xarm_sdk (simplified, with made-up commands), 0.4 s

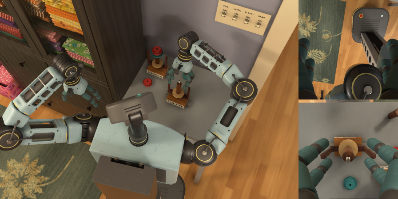R 420 -78 189, -33 7 -94, 20 98 1, 56, tips 19 -36 131, 19 36 131, -19 36 131, -19 -35 131. L 178 274 327, 0 0 -100, 0 -100 0, 112, tips 19 66 131, 19 -66 131, -19 -66 131, -19 66 131. Base. Camera -312 -171 1361, 46 15 -88, 24 -97 -4
right.set_servo_cartesian([420.4, -78.5, 188.6, 179.7, -20.0, 168.3])
right.set_gripper_position(427)
right.move_thumb(18.6, -36.4, 131.3)
right.move_index(18.6, 35.8, 131.2)
right.move_middle(-18.6, 35.6, 131.3)
right.move_ring(-18.6, -35.4, 131.2)
left.set_servo_cartesian([177.8, 273.8, 327.3, 179.9, 0.1, 0.0])
left.set_gripper_position(850)
left.move_thumb(18.6, 66.1, 131.1)
left.move_index(18.6, -66.1, 131.1)
left.move_middle(-18.6, -66.1, 131.1)
left.move_ring(-18.6, 66.1, 131.0)
base.move(0.0, 0.0, 0.0)

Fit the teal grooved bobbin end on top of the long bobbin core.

right.set_servo_cartesian([499.9, -90.9, 165.9, 179.9, -11.1, 195.0])
right.set_gripper_position(458)
right.move_thumb(18.6, -38.0, 131.2)
right.move_index(18.6, 38.4, 131.1)
right.move_middle(-18.6, 38.1, 131.2)
right.move_ring(-18.6, -37.6, 131.1)
left.set_servo_cartesian([178.3, 274.4, 327.1, 179.9, 0.1, 0.0])
base.move(-0.1, 0.0, 0.0)
